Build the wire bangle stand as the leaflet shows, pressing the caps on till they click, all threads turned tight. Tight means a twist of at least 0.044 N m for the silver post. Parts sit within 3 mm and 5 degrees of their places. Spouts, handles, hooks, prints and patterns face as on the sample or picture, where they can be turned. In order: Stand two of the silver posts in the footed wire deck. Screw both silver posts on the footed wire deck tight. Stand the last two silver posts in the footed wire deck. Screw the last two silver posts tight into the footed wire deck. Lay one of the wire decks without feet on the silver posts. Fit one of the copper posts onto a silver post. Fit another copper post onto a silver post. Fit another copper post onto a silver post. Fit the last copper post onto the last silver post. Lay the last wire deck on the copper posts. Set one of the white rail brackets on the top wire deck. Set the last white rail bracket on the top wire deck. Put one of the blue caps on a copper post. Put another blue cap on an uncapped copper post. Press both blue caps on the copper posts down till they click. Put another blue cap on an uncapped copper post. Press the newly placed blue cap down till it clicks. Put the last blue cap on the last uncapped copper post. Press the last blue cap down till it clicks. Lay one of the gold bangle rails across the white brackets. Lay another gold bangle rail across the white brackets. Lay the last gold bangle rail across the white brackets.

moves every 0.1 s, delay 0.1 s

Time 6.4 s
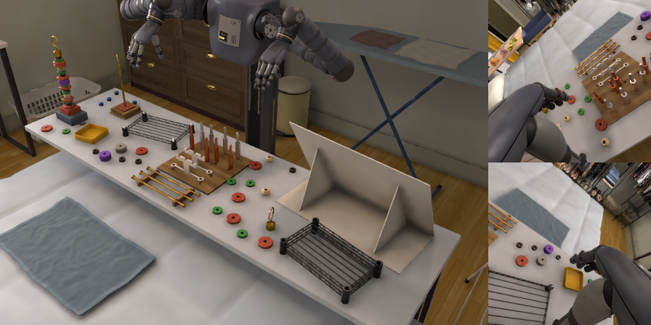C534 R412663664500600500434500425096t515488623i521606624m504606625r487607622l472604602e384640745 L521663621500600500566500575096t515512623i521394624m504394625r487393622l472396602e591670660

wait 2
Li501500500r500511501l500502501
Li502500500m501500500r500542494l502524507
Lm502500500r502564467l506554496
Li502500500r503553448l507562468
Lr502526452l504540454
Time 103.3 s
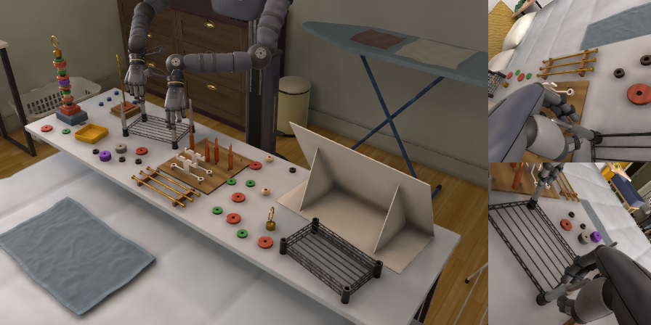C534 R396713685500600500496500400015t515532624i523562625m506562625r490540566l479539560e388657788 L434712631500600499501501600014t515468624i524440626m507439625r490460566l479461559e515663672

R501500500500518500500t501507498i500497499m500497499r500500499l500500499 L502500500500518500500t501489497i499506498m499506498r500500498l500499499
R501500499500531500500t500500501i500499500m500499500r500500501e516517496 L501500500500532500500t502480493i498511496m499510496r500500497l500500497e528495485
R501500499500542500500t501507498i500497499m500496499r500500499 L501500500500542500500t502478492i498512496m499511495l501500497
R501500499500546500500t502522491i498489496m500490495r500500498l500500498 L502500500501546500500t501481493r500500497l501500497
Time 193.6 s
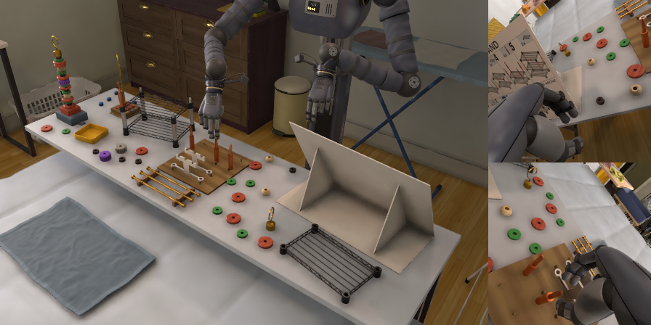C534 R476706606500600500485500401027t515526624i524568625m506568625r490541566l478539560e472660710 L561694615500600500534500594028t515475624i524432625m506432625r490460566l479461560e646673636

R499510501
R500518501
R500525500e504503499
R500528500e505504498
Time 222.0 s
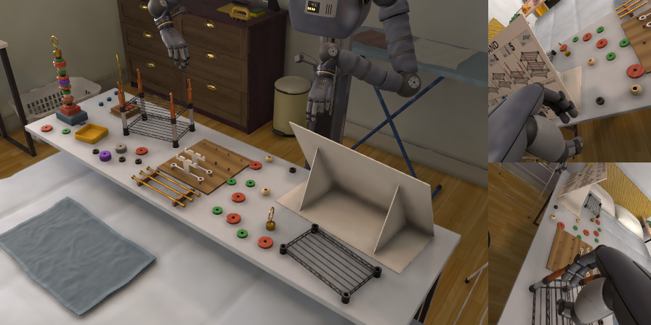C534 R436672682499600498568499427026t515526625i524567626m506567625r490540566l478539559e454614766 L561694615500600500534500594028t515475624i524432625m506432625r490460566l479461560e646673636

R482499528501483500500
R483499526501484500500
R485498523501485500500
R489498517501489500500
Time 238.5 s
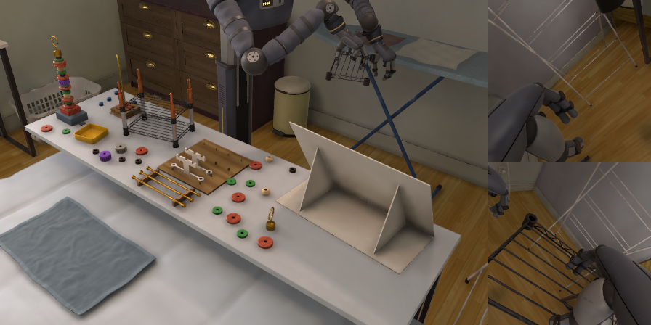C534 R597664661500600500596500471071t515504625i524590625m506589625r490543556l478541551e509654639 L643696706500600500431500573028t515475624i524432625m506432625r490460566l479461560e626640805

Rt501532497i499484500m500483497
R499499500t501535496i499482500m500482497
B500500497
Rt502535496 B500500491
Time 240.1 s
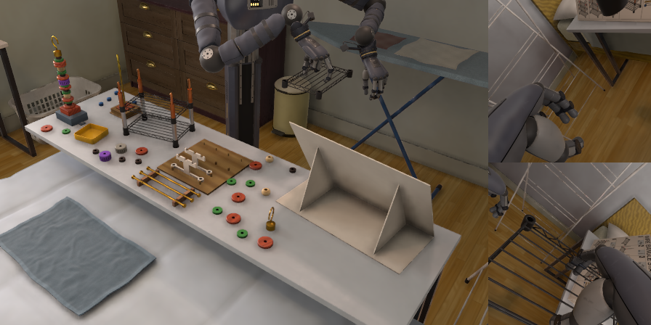C534 R557664632500600500577500436070t514504625i524590626m507589625r490543556l478541551e467654647 L617696656500600500466500594028t515475624i524432625m506432625r490460566l479461560e641640754

L499499500 B500500421
B500500419
R499499501500501500500t504535495m499481496 B500500417
B500500415
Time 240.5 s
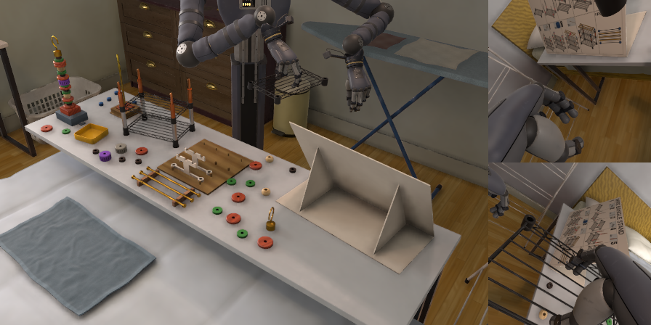C534 R529664624500600500559500419070t515504625i524590626m506589625r490543556l478541551e445654660 L593696633500600500490500599028t515475624i524432625m506432625r490460566l479461560e639640722

B500500413
Rt501534496m499482496 B500500412
Rt500530497i499484499m499484497 B500500413
Rt500526498i499486500m500486498 L500500500499500500500 B500500414
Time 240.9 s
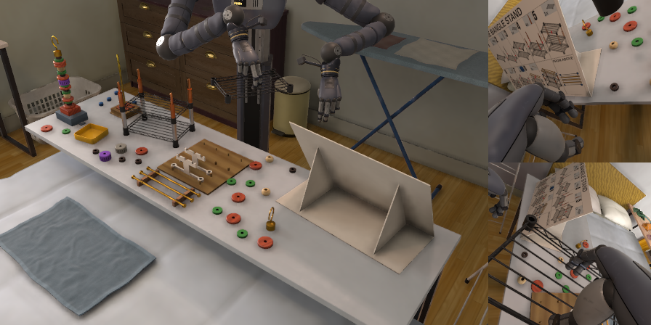C534 R498664622500600500536500407070t516504625i524590626m506589625r490543556l478541551e426654679 L561696615500600500515500599028t515475624i524432625m506432625r490460566l479461560e629640689

Rt500524499i499487500m500487498 B500500415
Rt500522499i500489500m500489498 B500500416
Rt500520499i500490500 B500500418
B500500420
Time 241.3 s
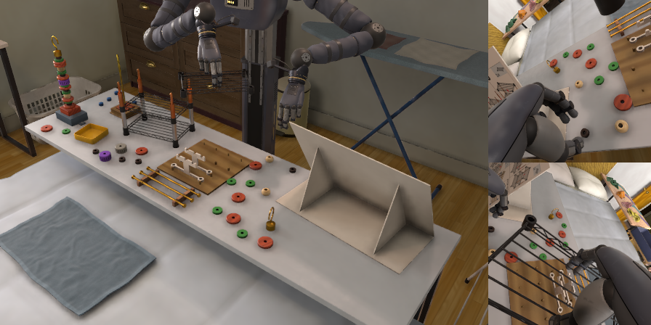C534 R468664629500600500512500401071t516504625i524590626m506589625r490543556l478541551e412654701 L528696606500600500539500592028t515475624i524432625m506432625r490460566l479461560e612640661

Rt500521499 B500500424
B500500428
Rt500519500m500490499 B500500432
Rt500518500i499490501 B500500436
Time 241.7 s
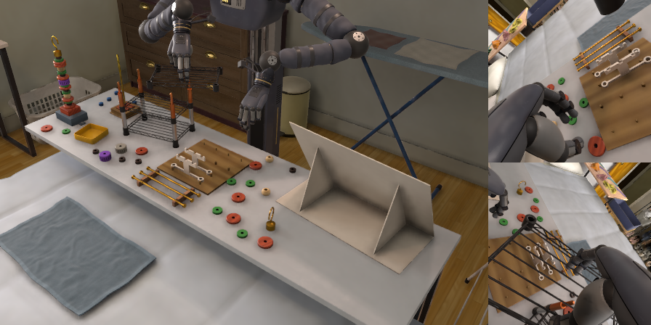C534 R444664640500600500490500401071t515504624i524591625m506589625r490543556l478541551e405654723 L497696605500600500558500581028t515475624i524432625m506432625r490460566l479461560e591640641

Ri499491501 B500500441
Rt500521499i499490500m499489498 B500500447
Rt501527498i499486500m499485497 L501499501 B500500452
R501499500t502532497i499484500m499483497 B500500458
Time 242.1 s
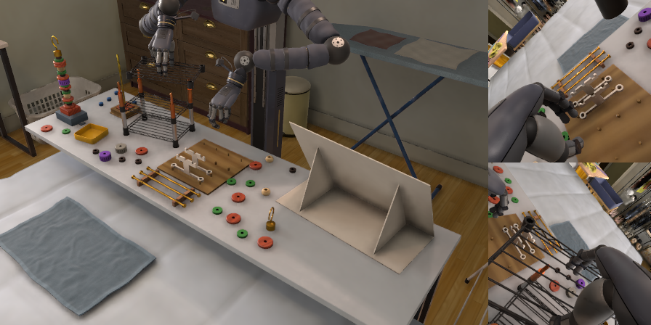C534 R428664652500600500474500403071t515504625i524590626m506589625r490543556l478541551e403654740 L475696609500600500571500571028t515475624i524432625m506432625r490460566l479461560e574640629

Rt502531497m500484497 L501500500 B500500464
Rt502529498i500486500m500485498 L501500500 B500500471
R501499499500499500500t501527498i500487500m500486498 B500500477
Rt501525499m500487498 B500500483
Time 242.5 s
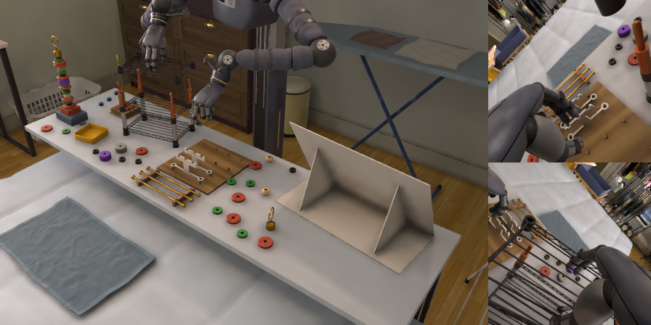C534 R420664660500600500466500406070t515504625i524590626m506589625r490543556l478541551e403654749 L463696612500600500577500564028t515475624i524432625m506432625r490460566l479461560e563640623

Rt501524499i499488500 L502500499500499500500 B500500490
Rt501523499m499488498
Rt502525499m499486498
hold
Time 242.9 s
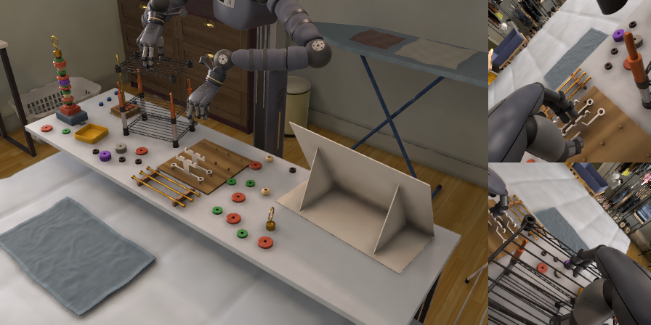C534 R418664661500600500464500407071t515504625i524590626m506589625r490543556l478541551e403654751 L461696613500600500577500563028t515475624i524432625m506432625r490460566l479461560e561640622

hold
hold
R498502502499501500500t501526498i499487500
R496506503498502500500
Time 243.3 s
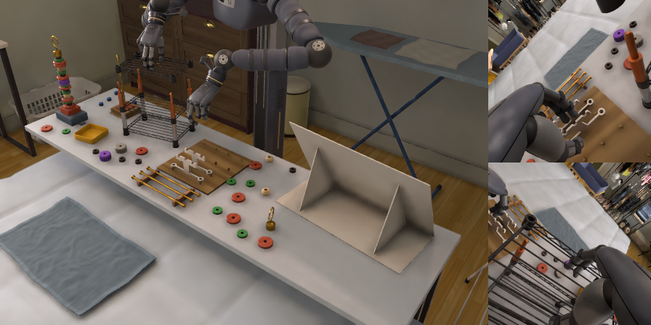C534 R418664661500600499464499407071t515504625i524590626m506589625r490543556l478541551e403654752 L461696613500600500577500563028t515475624i524432625m506432625r490460566l479461560e561640622

R495512504498502500500
R495517504498502500500
R496516503
R499511501t501524499i500488500m500487498
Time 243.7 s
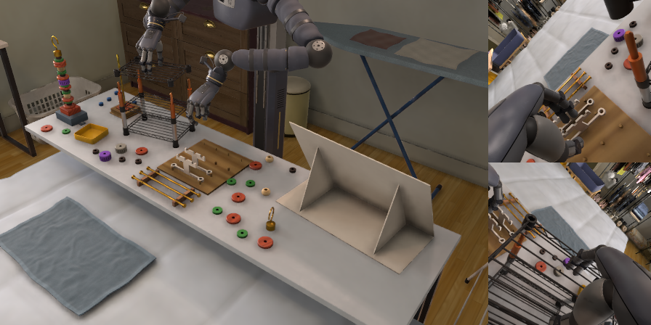C534 R416671663500600497461497408070t515504625i524590626m506589625r490543556l478541551e404658756 L461696613500600500577500563028t515475624i524432625m506432625r490460566l479461560e561640622

R500505500
hold
hold
Rt501525499
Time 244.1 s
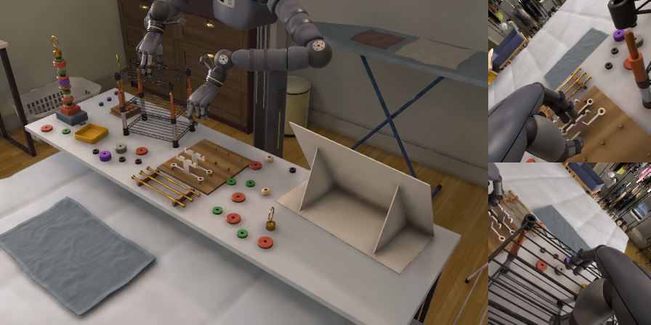C534 R416672662500600497461497408071t515504625i524590626m506589625r490543556l478541551e405658757 L461696613500600500577500563028t515475624i524432625m506432625r490460566l479461560e561640622

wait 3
Rt501527498i499487500m499486497
R500498501
hold
Rm500486498
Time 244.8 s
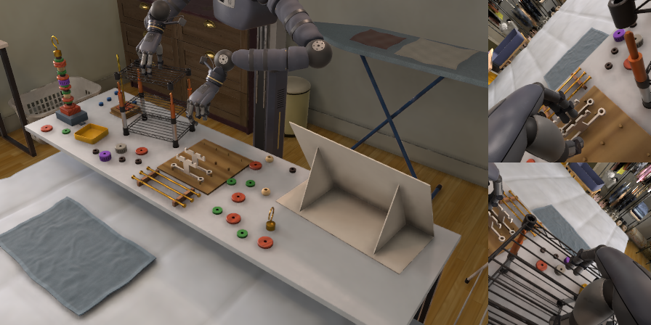C534 R416672663500600497461497408070t515504625i524590626m506589625r490543556l478541551e404658757 L461696613500600500577500563028t515475624i524432625m506432625r490460566l479461560e561640622

hold
R500502500
R500505499
R500508499500500501500
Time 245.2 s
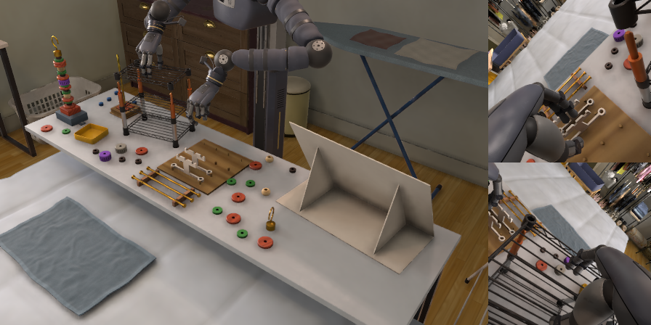C534 R416673662500600497461497408070t515504625i524590626m506589625r490543556l478541551e405659757 L461696613500600500577500563028t515475624i524432625m506432625r490460566l479461560e561640622

R501509500
R501509500
R500508500
R500505500
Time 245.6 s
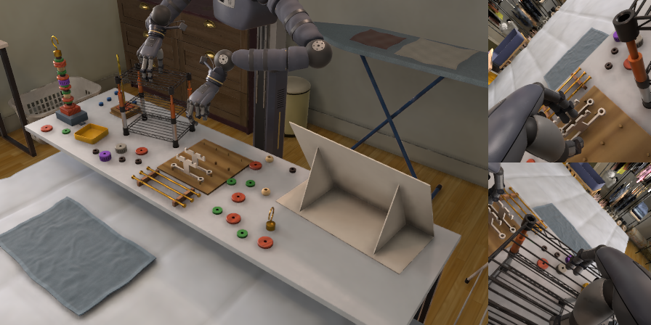C534 R416677662499600497461497408070t515504625i524590626m506589625r490543556l478541551e406660758 L461696613500600500577500563028t515475624i524432625m506432625r490460566l479461560e561640622

R500502501
hold
hold
hold
R500503500
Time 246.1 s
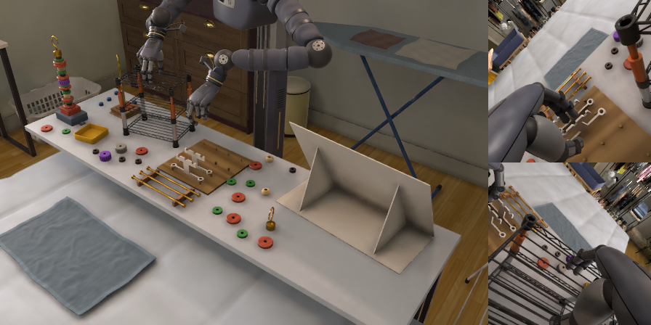C534 R416678662499600497461497408070t515504625i524590626m506589625r490543556l478541551e406661759 L461696613500600500577500563028t515475624i524432625m506432625r490460566l479461560e561640622

R500508500
R500514500
R500517500
R500516501
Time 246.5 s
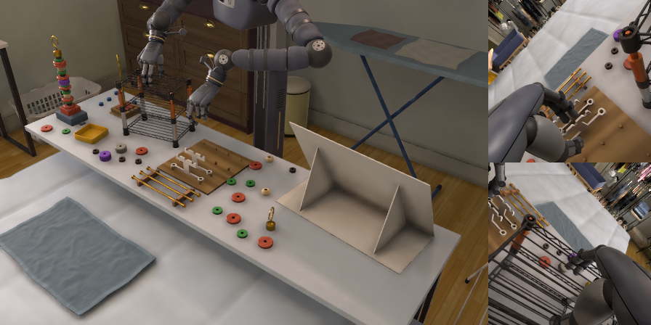C534 R416683662499600497461497408070t515504625i524590626m506589625r490543556l478541551e407662760 L461696613500600500577500563028t515475624i524432625m506432625r490460566l479461560e561640622

R500511501
R500505500
hold
Rt501526499m500487498
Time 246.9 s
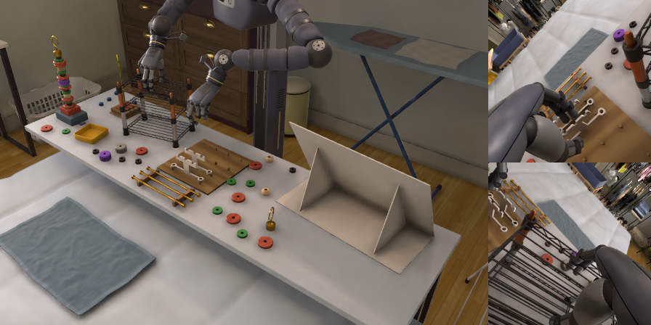C534 R416686662499600497461496408070t515504625i524590626m506589625r490543556l478541551e408664761 L461696613500600500577500563028t515475624i524432625m506432625r490460566l479461560e561640622

hold
R500502500t501519500i499491501m500490499 Lt500496500i500504500m500504500
Rt500506500i500497500m500497499 Lt501490498i499505499m500504499r500500499l500500499
Rt500499500i500501500m500501500 Lt500497500i500503500m500503500r499500500l500501500
Rt500498500i500502500m500502500 Lt501489497i499505498m500505498r500500499l500500499
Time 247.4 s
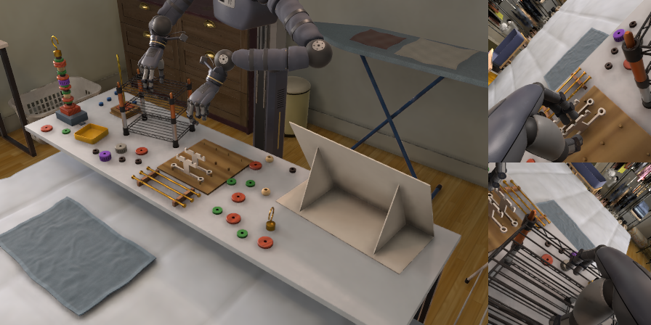C534 R416686662499600496461496408072t515503625i524592625m506590625r490543556l478541551e408664761 L461696613500600500577500563018t516468623i524436625m506436625r490460565l479461559e561640622

R500500500 Lt502479493i498511497m500511496r500500497l500500498
R500496500 L498501496500499500500t500498500i500501500m500502500r501500500l501500500
R500490501 L496502491500498500500t499509503i501496502m500496502r500500501l500500501
R499482503i500499500 L493504484500496500500
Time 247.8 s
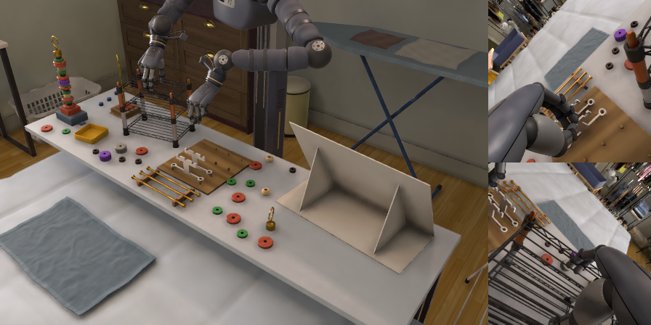C534 R416685662499600497461497408076t515501625i524593626m506592625r490543556l478541551e408663761 L460697611500600500577500564007t516462622i523439624m506440624r491460565l479461559e560641622

R496476507500498500500 L490506477500495500500
R489478518501494500500i500499500m500501500r500499501l500499501 L487509468500493500500
R482484530501491500500r500499502 L484511462500492500500
R477491539501488500500t500499500r500499505l500499504e479487542 L484515462500491500500
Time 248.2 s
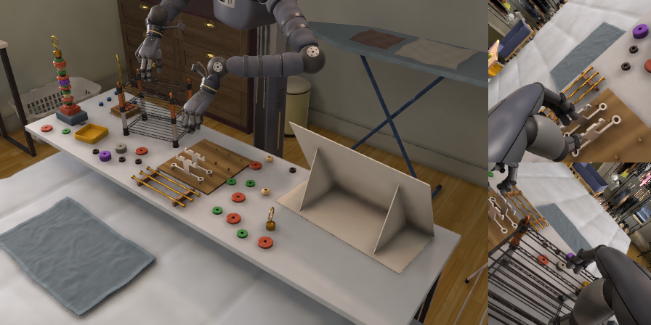C534 R412676670499600497468497405076t515502625i524592626m506592625r490542557l478541551e402660767 L455700598500600501570500571019t515470625i524436625m506436625r490460566l478461560e553647623

R475497543502486500500r500499504l500499504e481486548 L485518465499492500500
R476500540502488500500i500501500r500499507l501499506 L489521475499494500500
R481501533501490499500 L494522485499496500500
R488501523501493499500r500499505l501499504 L498519494
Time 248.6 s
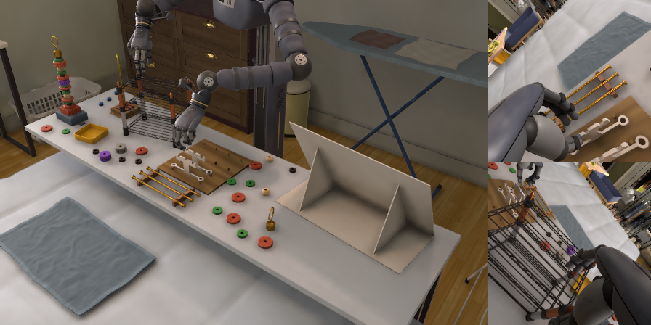C534 R402676686499600499485499401077t515501625i524593626m506593625r490541564l479539557e397655785 L450709587500600500563500578019t515470625i524436626m506436625r490460566l478461560e545653624

R493502514501496500500r500500502l500500502 L500512498
L501506500
R499501501
R500500500 L500500500
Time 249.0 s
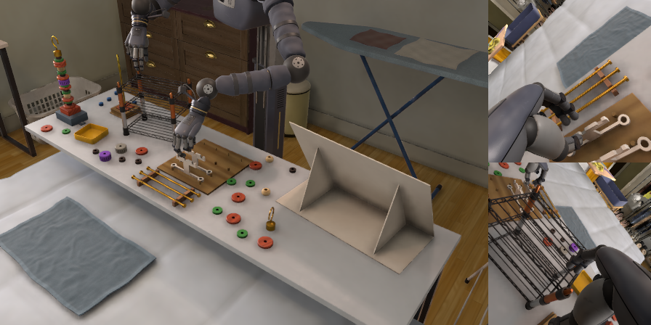C534 R401676690499600500489500401077t515501625i524593626m506593625r490540566l478539559e396653789 L450712587500600500563500578019t515470625i524436625m506436625r490460566l478461560e544655625

hold
hold
hold
L500499500
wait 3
L500504500
L499510500501501500500
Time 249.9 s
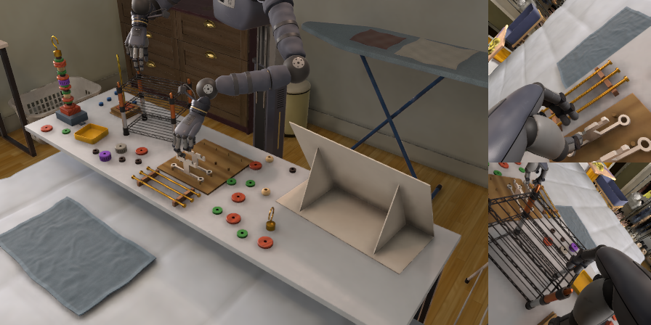C534 R401676690499600500489500401077t515501625i524593626m506593625r490540566l478539559e396653789 L450713586500600500563500578019t515470625i524436625m506436625r490460566l478461560e544655625

L499518501
L500523501500500500500
L501521501
L501514500
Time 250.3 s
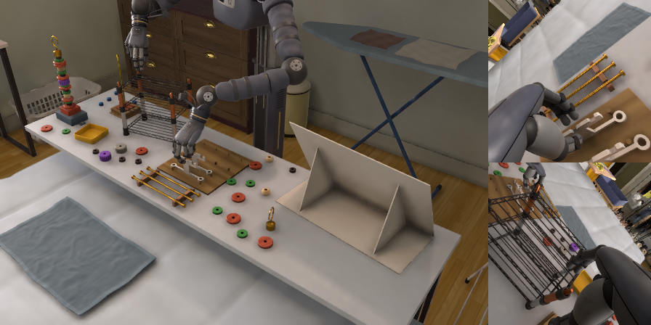C534 R401676690499600500489500401077t515501625i524593626m506593625r490540566l478539559e396653789 L450721587500600500563500577019t515470625i524436626m506436625r490460566l478461560e543658627

L500507500
hold
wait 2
Rt500507500i500493500m500491500 Lt500494500i500505500m500505500
Rt500511500i500489500m500488501
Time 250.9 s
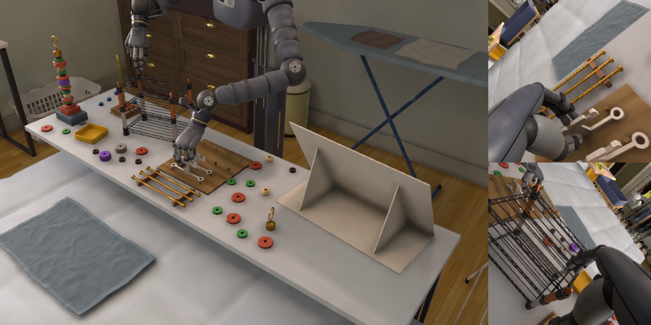C534 R401676690499600500489500401077t515501625i524593626m506593625r490540566l478539559e396653789 L450723587500600500563500577019t515470625i524436626m506436625r490460566l478461560e542659628

Rm500488500 Lt500494500i500506500m500505500
Rt500510500i500490500m500488500 Lt500495500i500506500m500505500
Rt500509500i500488500m500488500 Lt500495500i500506500m500505500
Rt500509500i500488500m500495500 Lt500495500i500506500m500505500
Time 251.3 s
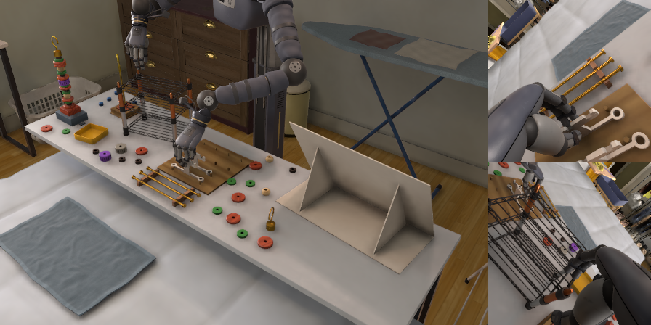C534 R401676690499600500489500401054t515511625i524582626m506579625r490540566l478539559e396653789 L450723587500600500563500577007t515464625i524442626m506442625r490460566l478461560e542659628

Rt500509500i500494500m500495500 Lt500499500i500503500m500505500
Rt500501499i500498499 Lt500495498i499503499m500502499
Rt500505499i499496499m500494499r500500499l501500499 Lt501489496i498505498m500503498r500500498l501500498
Rt500501500i500498500m500499500r500500501l501500500 Lt502483494i498507497m499505497r500500497
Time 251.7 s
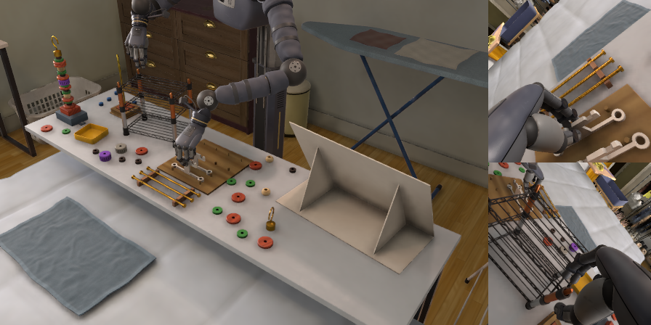C534 R401676690499600500489500401035t515521625i524571626m506571625r490540566l478539559e396653789 L450723587500600500563500577003t515463625i524446626m506445626r490460566l478461560e542659628

Rt500507499i500496500m500498499r500500499l500500499 Lm499506496l501500497
Rt500501500i500501500m500501500r500500501l500500501 Lt502484494i498508497m499507496r500500497
R498498501 L500497500r500500497l501500497
R495495503 L500491500m500507497
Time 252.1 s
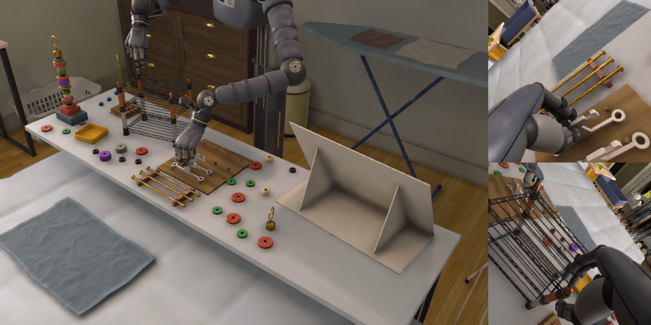C534 R401676690499600500489500401028t515525624i524568625m506569625r490540565l479539559e396653789 L450723587500600500563500577001t515461624i524446626m506445625r490460562l479461557e542658628

R488490506500501500500 L500481500r500500497l500500498
R480483510500503500500 L499470501l500500498
R472476514500504500500 L499459503500502500500
R466472517500505500500 L499450506500504500500t501485495r500499498l500499498e508477485
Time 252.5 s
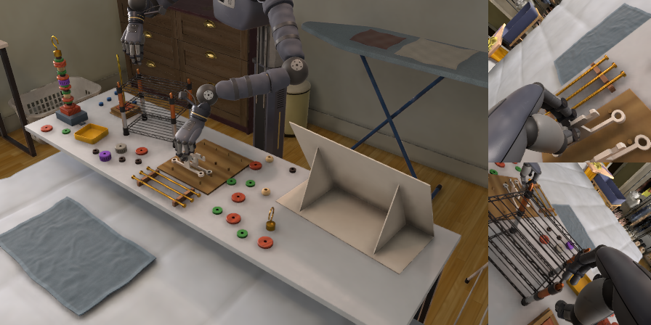C534 R394671693499600500486500401030t515524624i523570625m506569625r490540566l479539560e394649792 L450713587500600500563500577001t515461624i524445626m506445625r490460559l479461554e544654625

R461472520500506500500 L499447511500506500500
R458476521500506500500 L498447515501509500500
R456485522500506500500 L497449520501512500500r499499499l500499499
R454498523500507500500 L496450524501514501500
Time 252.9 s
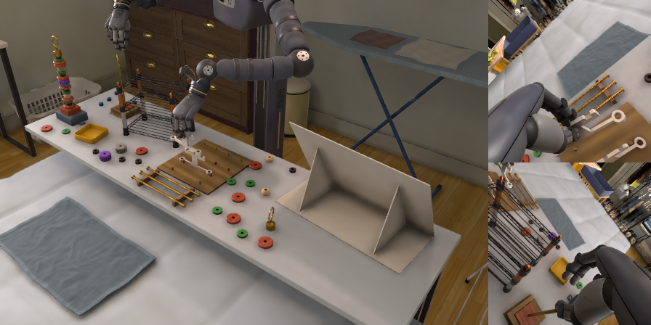C534 R380661700499600500479500402031t515524624i523570625m506569625r490540566l479539560e391643797 L450694591500600500570500572001t515461624i524445626m506445625r490459558l479460552e547647620

R456512522500507500500 L496454528501516501500
R461526520500506500500 L496459530500518501500r500499499l500499499
R466536517500505500500 L496465531500519501500
R471542515500505500500 L496470531501519501500
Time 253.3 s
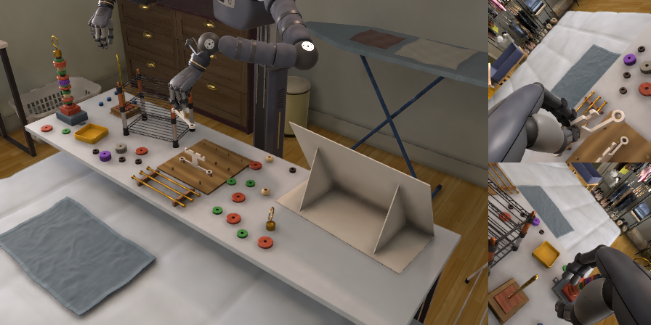C534 R360667710500600500469500405031t515524624i523570625m506569625r490540566l479539560e393643805 L448672604498600500586501551001t515461625i524445626m506445625r490458557l478458551e549637616

R475545513500504500500 L496474531501519501500
R478548511500503501500 L496477531500519501500
R481549509500503501500 L495481531500519501500
R483550509500503500500 L495484531500519501500
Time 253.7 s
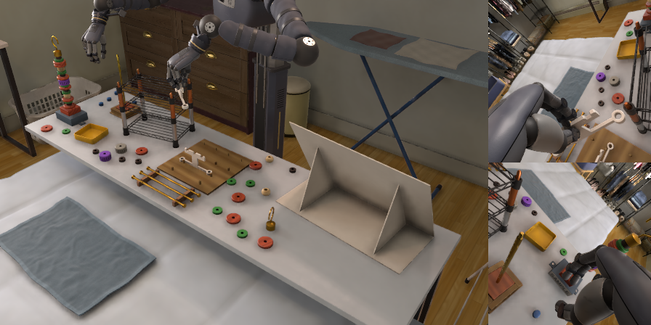C534 R349686715500600500464500407031t515524624i523570625m506569625r490540566l479539560e396648806 L446661617497600501597503525001t515461625i524445626m506445625r490458556l478458551e548635614

R486546508500502500500 L495487532501519501500
R488540506500502501500 L496489531500519501500
R492531504 L496491531500518502500
R495521503 L496494532500518502500
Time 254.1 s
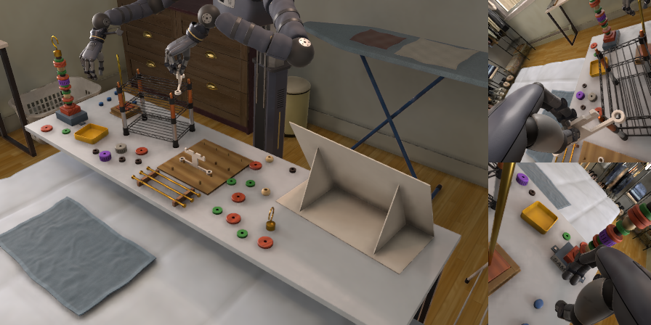C534 R343705718500600500461500408031t515524624i523570625m506569625r490540566l479539560e399653804 L444656631496600501600504497001t515461625i524445626m506445625r490458556l478458551e543636614

R498511502500501500500 L496499532500519501500
R499504501 L496504532500519501500
L496510527500516501500
L497519521500513501500
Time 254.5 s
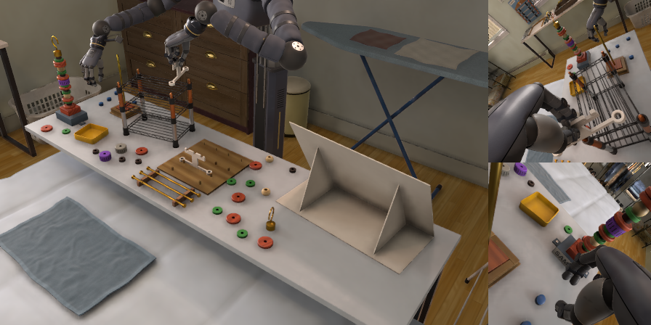C534 R342709719500600500460500408031t515524624i523570625m506569625r490540566l479539560e400654803 L442656644494600502595506470001t515461625i524445626m506445625r490458556l478458551e537640614

R500499500 L498522513500508501500
L500518505
L501511501
L500505500
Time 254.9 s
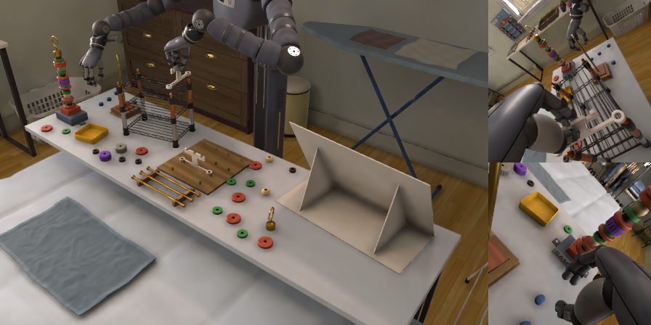C534 R342709719500600500460500408031t515524624i523570625m506569625r490540566l479539560e400654803 L441664649494600503592507461001t515461625i524445626m506445625r490458556l478458551e538643616

hold
hold
hold
L501503500500499499500
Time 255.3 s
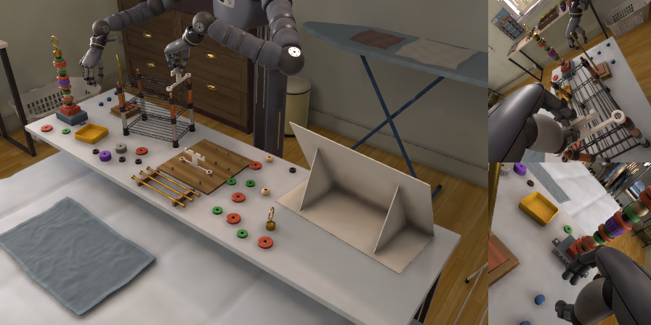C534 R342709719500600500460500408031t515524624i523570625m506569625r490540566l479539560e400654803 L441665649494600503592507461001t515461625i524445626m506445625r490458556l478458551e538643616

L502506501501498498500
L501508501501498498500
L500509501
L500510500
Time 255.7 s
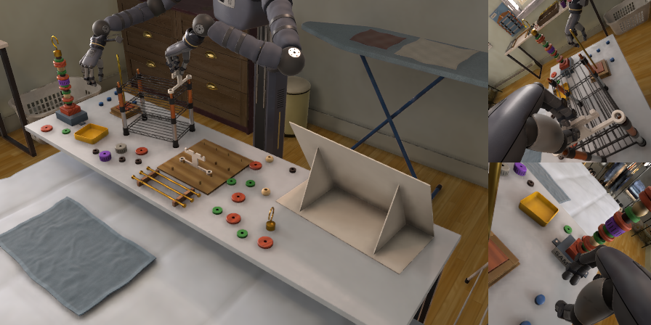C534 R342709719500600500460500408031t515524624i523570625m506569625r490540566l479539560e400654803 L442668649496600504593505463001t515461625i524445626m506445625r490458556l478458551e538644617

L500510500
L500509500
L500507500
L501504500
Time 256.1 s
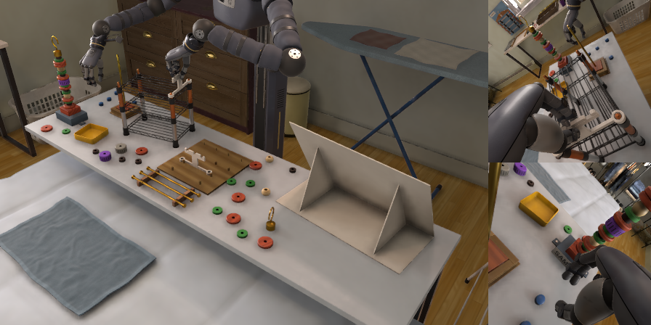C534 R342709719500600500460500408031t515524624i523570625m506569625r490540566l479539560e400654803 L441672649496600504593505463001t515461625i524445626m506445625r490458556l478458551e539645618

L500502500
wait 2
Lt502489496i499506497m500506497r500499500
Lt501496499i500502499m500502499
Lt500501500i500499500m500499500r500501500
Lt500502500i500498500m500498500r500501500
Lt500503500i500497500m500497500
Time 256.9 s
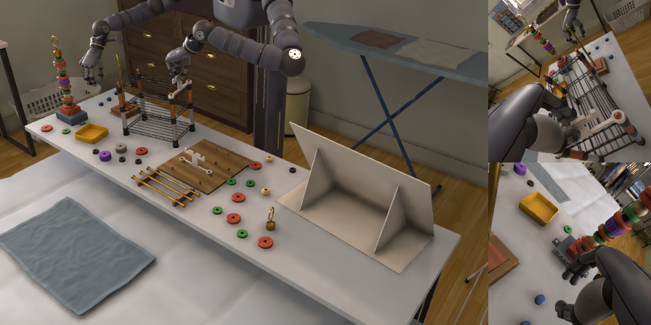C534 R342709719500600500460500408031t515524624i523570625m506569625r490540566l479539560e400654803 L441672649496600504593505463003t515462625i524444626m506444625r490458556l478458551e539646618

Lt500504500i500496500m500496500
Lt500508500i500492500m500492500r500500503l500502504
Lm500494500r500501503l500501503
Lr500501507l501502506
